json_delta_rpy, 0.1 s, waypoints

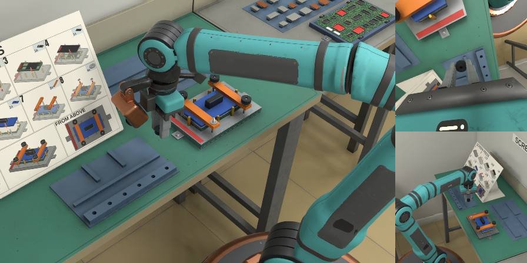R 358 199 79, 0 1 -100, -100 3 0, 23. Camera -451 742 984, 57 -46 -68, -58 -81 6

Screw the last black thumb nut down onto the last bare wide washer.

{"arm": {"position": {"x": -5.5, "y": -44.3, "z": 4.0}, "rotation": {"roll": -0.5, "pitch": -0.1, "yaw": 29.0}, "grip": 0.16}}
